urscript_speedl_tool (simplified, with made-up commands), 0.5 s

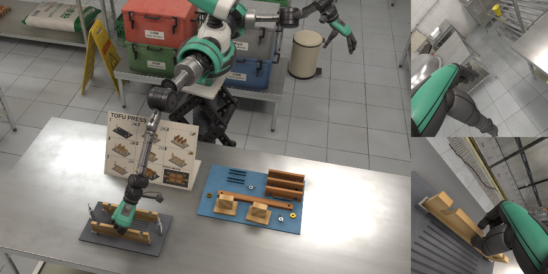R -320 1458 992, -32 95 6, -22 -1 -98, 1, tips 16 35 124, 16 57 125, 6 45 62, -10 43 56, -22 42 51. L 601 1055 1685, 0 100 0, -93 0 36, 96, tips 15 12 123, 21 -106 124, 4 -106 125, -13 -107 122, -28 -104 102. Base. Camera 2330, 0 69 72, 100 -1 0

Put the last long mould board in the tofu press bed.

right: speedl(in_tool([0.010, -0.001, 0.021, 0.00, 0.00, 0.00]), a=5)
right: rq_move(255)
right: set_thumb([0.000, 0.000, 0.000])
right: set_index([0.000, 0.000, 0.000])
right: set_middle([0.000, 0.000, 0.000])
right: set_ring([0.000, 0.000, 0.000])
right: set_little([0.000, 0.000, 0.000])
left: speedl(in_tool([0.000, 0.000, 0.000, 0.00, 0.00, 0.00]), a=5)
left: rq_move(0)
left: set_thumb([0.000, 0.000, 0.000])
left: set_index([0.000, 0.000, 0.000])
left: set_middle([0.000, 0.000, 0.000])
left: set_ring([0.000, 0.000, 0.000])
left: set_little([0.000, 0.000, 0.000])
set_base([0.000, 0.000, 0.000])
